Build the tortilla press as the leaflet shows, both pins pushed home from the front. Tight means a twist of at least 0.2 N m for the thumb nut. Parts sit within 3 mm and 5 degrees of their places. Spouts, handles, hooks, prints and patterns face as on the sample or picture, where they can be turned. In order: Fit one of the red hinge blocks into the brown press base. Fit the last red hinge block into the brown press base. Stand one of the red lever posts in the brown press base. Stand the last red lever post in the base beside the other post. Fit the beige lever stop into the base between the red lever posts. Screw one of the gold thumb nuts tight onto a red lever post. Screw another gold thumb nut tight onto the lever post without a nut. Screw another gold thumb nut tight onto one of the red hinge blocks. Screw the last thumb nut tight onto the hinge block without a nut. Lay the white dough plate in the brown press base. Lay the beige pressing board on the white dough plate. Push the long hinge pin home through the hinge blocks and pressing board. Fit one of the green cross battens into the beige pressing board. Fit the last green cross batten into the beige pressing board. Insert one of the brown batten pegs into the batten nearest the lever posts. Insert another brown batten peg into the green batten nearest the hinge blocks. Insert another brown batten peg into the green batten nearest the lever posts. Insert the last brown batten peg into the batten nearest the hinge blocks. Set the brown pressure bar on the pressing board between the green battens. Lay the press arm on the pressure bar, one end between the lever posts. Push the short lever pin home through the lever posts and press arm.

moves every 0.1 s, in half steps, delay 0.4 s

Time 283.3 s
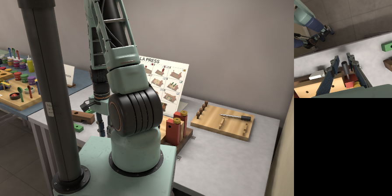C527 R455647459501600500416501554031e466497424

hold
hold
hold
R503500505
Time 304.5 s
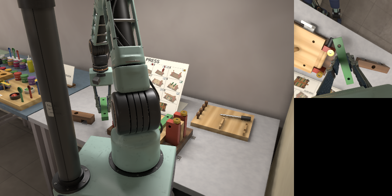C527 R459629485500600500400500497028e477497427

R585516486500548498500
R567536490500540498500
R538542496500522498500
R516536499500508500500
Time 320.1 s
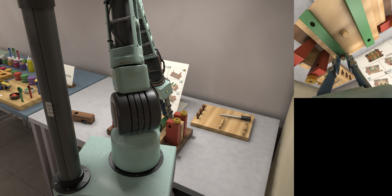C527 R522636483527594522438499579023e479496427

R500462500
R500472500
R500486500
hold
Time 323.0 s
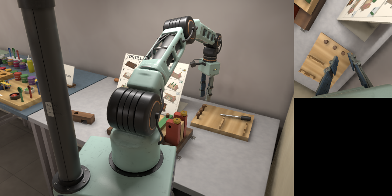C527 R574633523499600499465501594039e526539455

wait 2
R500516500
R500534502
R500546502500502500500
R500546500
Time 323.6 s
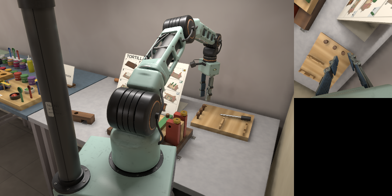C527 R574633523500600499465501594039e526538455

R498542500
R498536500
R500520502
hold
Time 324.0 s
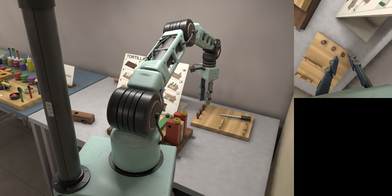C527 R574642523500600499465501594039e526542456

hold
R500500498500500500461
hold
R500500500
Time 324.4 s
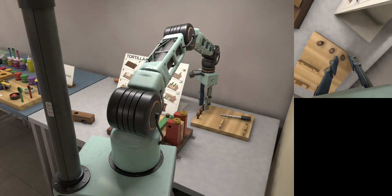C527 R574646523500600499465501594039e527545457

hold
hold
hold
hold
hold
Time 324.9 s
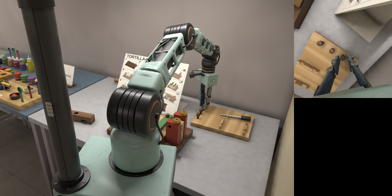C527 R574646523500600499465501594017e527545457

R500486500
R498468500
R493444497500498500500
R482430494500496500500
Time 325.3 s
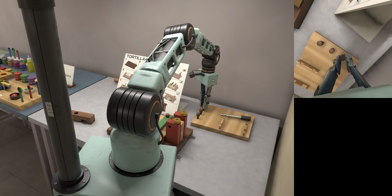C527 R574646523500600499465501594016e527545457

R456440485500492500500
R427458475498488500500
R410474470498484500500
R405482469498482500500
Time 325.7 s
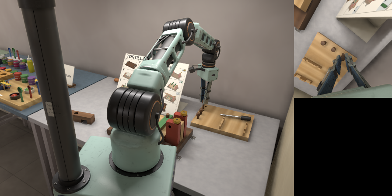C527 R571633522500600500463500593016e524537455

R405486467498482500500
R405486467498482500500
R403486468500482502500
R405486467498482502500
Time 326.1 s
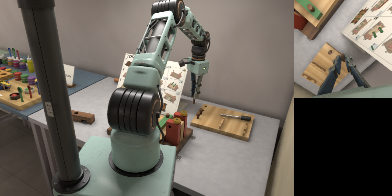C527 R554628517500600500454500589016e513520449

R405484467498482500500
R403486468498482500500
R405486467498484500500
R405486467498484500500
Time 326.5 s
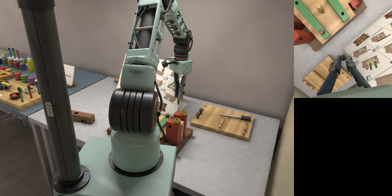C527 R530625509500600500440500580016e502508442

R412492470500484500500
R423500474500484502500
R448514485498490502500
R476524493
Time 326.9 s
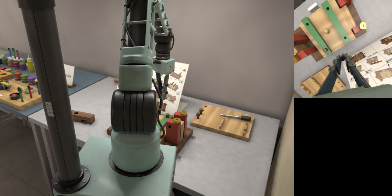C527 R512622502500600500432501573016e492500434

R494520499
hold
hold
hold
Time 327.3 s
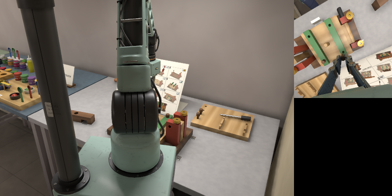C527 R500625498500600499426501567016e488499432

R500500500
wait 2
R500506498502498502500
R502512498503498503500
R502512500
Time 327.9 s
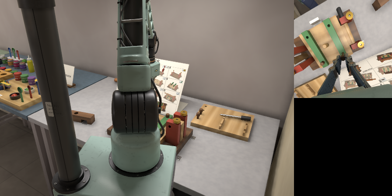C527 R500625498500600499426500568016e489499433

R500512502
R498512500
R500514500
R500518498
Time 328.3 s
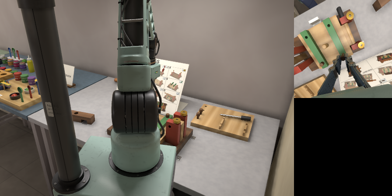C527 R500627498498600500426498567016e490499433

R500524498
R500528498
R500532498
R500532498
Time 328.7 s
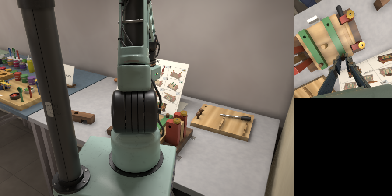C527 R500630498498600501426498567016e490500434

R500532498
R500530498
R500530498
hold
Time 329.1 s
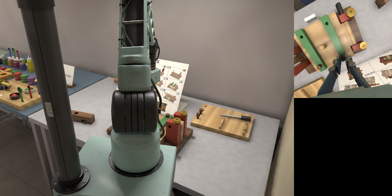C527 R500633498498600501426498567016e490502436

R500516498
hold
hold
R500510498
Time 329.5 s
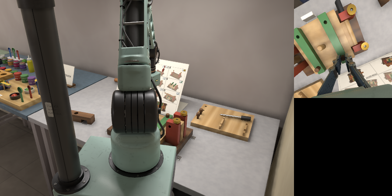C527 R500636498498600501426498567016e490503438

R500504498
hold
R500502498
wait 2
R500502500500500500524
hold
R500502500
hold
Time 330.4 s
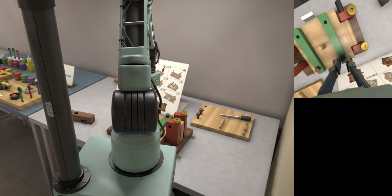C527 R500636498498600501426498567016e490503438

hold
hold
hold
hold
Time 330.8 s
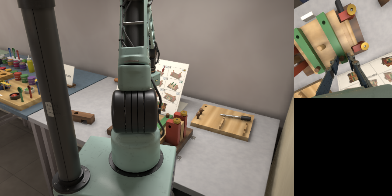C527 R500637498498600501426498567040e490503438

R500484500
R506466501500502500500
R530458506500506500500
R558462512500512500500
R584480519500518500500
R599500522498520500500
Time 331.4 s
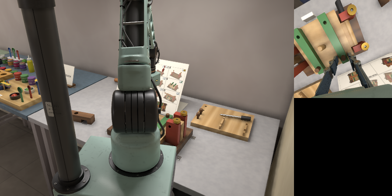C527 R500633498498600501426498567040e490502436

R605510524498520498500
R605510524500520498500
R607508522500522498500
R605508522500522500500
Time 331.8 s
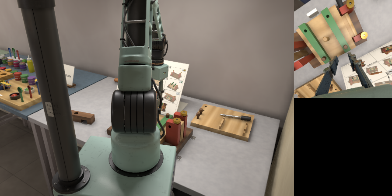C527 R514628501498600501433498575040e496503437

R605510522500520500500
R603510523502520498500
R601508521502520498500
R588508520500518498500
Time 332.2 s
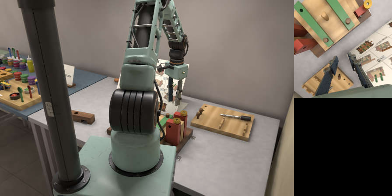C527 R540630507498600499448500585040e506511444

R571506515500514498500
R545504511500510498500
R519502504502504500500
hold
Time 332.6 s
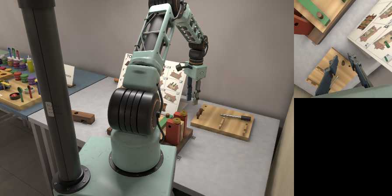C527 R562632512499600499461500592040e517521449

hold
hold
R500500500
hold
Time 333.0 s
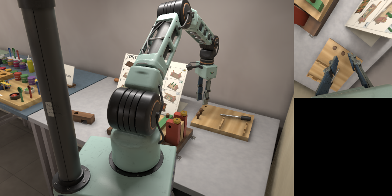C527 R568633513499600499465500594040e521525450

hold
hold
hold
hold
R500516500
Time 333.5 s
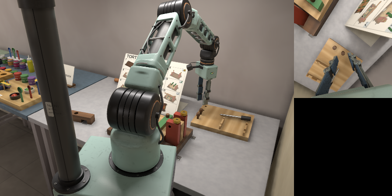C527 R568633513499600500465500594040e521525450

R500532500
R500544500
R500548500
R500544500
R500536500
R500518500
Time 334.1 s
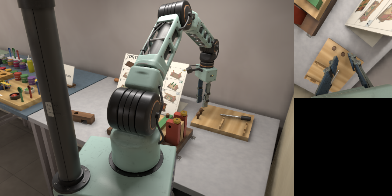C527 R568639513499600500465500594040e521528451

R502506500
hold
R500500500
R500500500500500500460
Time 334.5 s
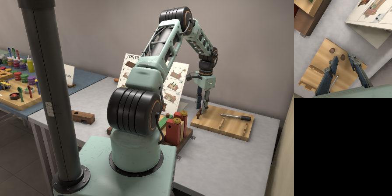C527 R568646513499600499465500594040e522532453

hold
R500500500
hold
hold
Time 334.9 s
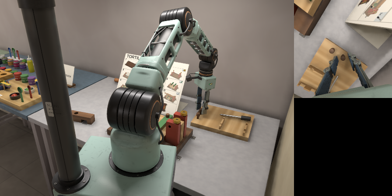C527 R568646513499600500465500594039e522532453

hold
hold
hold
R500484500
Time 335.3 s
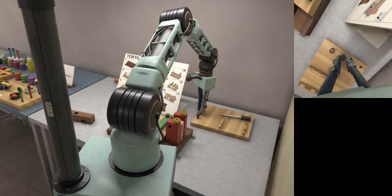C527 R568646513499600500465500594016e522532453

R498466500
R493448495500502500500
R483440489500506500500
R469446478500510500500
R452456469498514500500
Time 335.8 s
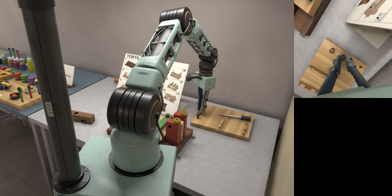C527 R568644513499600500465500594016e522530452

R438460458498518500500
R429456448498520500500
R421456439498522500500
R423462437498520500500
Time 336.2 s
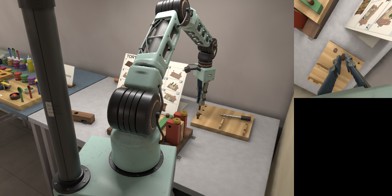C527 R561631508500600500472500596016e516518447

R423468435498520500500
R424470432498520500500
R424476430498520502500
R425482426498520502500
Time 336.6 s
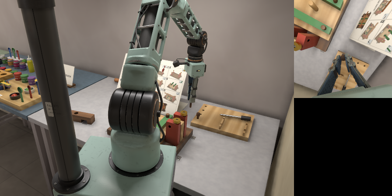C527 R547623498500600500486500599016e503503436

R424488424498518500500
R426492424498516500500
R426496422498516500500
R428502423498516502500
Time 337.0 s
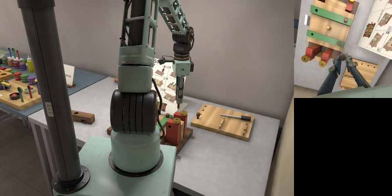C527 R530617482500600501501499600016e494492421

R438522431498514502500
R452540447498512500500
R471546469
R489538488
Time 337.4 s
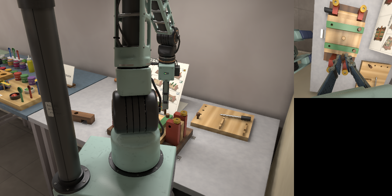C527 R514616465500600501514499599016e489485404

R498520498
R500506500
hold
hold
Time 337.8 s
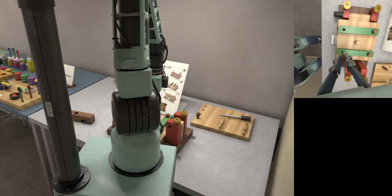C527 R505624456500600500521500598016e488485405

hold
R500500500
hold
hold
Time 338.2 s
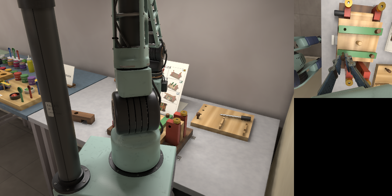C527 R505625456500600500520500598016e488485406

R500506500500502502500
R500514500
R500514500
R500512500
R500516500
R500520500
R500522500
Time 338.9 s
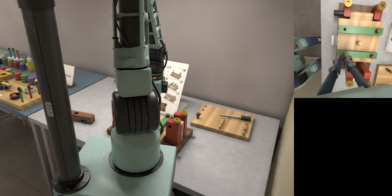C527 R505627456499600500521500598016e488486408

R500526498
R500528498
R500530498
R500528498
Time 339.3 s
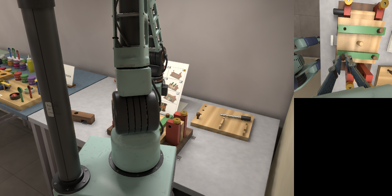C527 R505631456499600500521500598016e488487411

R498526500
R500520500
R500512500
hold
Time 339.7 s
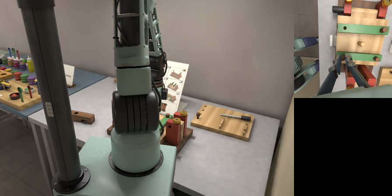C527 R505635456499600500521500598016e488489415

hold
R500506500
R500504500
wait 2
R500500500
